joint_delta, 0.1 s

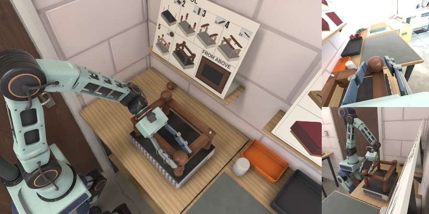R joints 2 12 -3 127 -76 64 -46, 405 -278 213, 4 -88 -47, -100 -5 0, 64. Torso joints 286. Base. Camera 130 -486 924, 42 46 -79, 73 -68 -1

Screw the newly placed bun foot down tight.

R501497500500501498499501 B500500500
